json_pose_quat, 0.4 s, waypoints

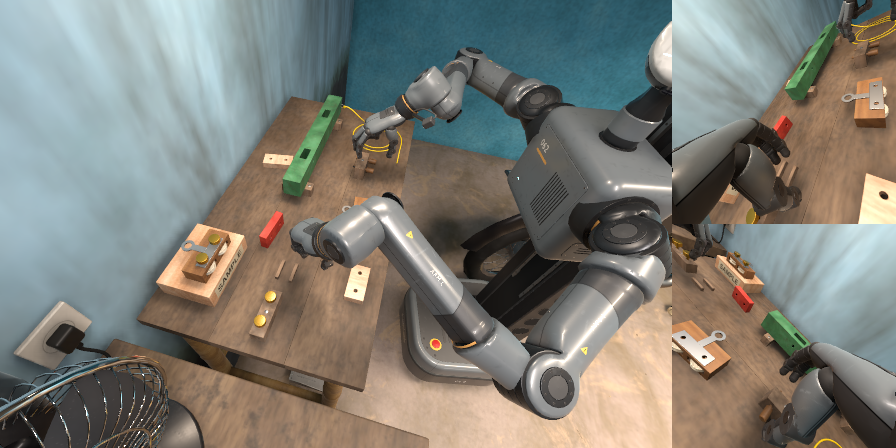R 503 -165 112, 0 0 -100, 100 2 0, 68, tips 17 4 124, 27 89 125, 6 89 125, -13 40 67. L 635 191 108, -1 -1 -100, -67 74 0, 42, tips 17 -18 123, 26 -77 125, 6 -77 124, -13 -41 66. Base. Camera 608 555 674, -1 -62 -78, -100 -6 6
{"right": {"position": [0.503, -0.165, 0.112], "rotation": [0.002, -0.699, -0.716, 0.001], "gripper": 0.068, "thumb": [0.017, 0.004, 0.124], "index": [0.027, 0.089, 0.125], "middle": [0.006, 0.089, 0.125], "ring": [-0.013, 0.040, 0.067]}, "left": {"position": [0.635, 0.191, 0.108], "rotation": [0.004, 0.362, -0.932, 0.003], "gripper": 0.042, "thumb": [0.017, -0.018, 0.123], "index": [0.026, -0.077, 0.125], "middle": [0.006, -0.077, 0.124], "ring": [-0.013, -0.041, 0.066]}, "base": [0.000, 0.000, 0.000]}

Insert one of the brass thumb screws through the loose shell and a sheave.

{"right": {"middle": [0.006, 0.089, 0.124]}, "left": {"position": [0.715, 0.277, 0.095], "rotation": [0.001, 0.511, -0.860, 0.003], "gripper": 0.041, "thumb": [0.017, -0.018, 0.124], "index": [0.026, -0.076, 0.125], "middle": [0.006, -0.076, 0.125], "ring": [-0.013, -0.040, 0.066]}}
